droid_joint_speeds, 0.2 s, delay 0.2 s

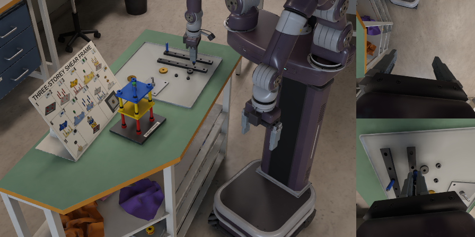R joints 96 29 64 85 -18 2 -17, 28 -469 858, -1 -1 -100, 87 48 -1, 11. L joints 4 30 10 102 0 38 -4, 461 213 1075, 0 0 -100, 0 100 0, 94. Torso joints 832. Base. Camera 1354 778 2031, -53 -55 -65, -70 71 -2

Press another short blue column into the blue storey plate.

[-0.82, -0.26, -0.25, 0.40, 0.35, 0.11, 0.47, 1.00, 0.00, -0.03, 0.06, -0.02, 0.00, 0.00, 0.00, 0.00, 0.002, 0.000, 0.000, 0.00]
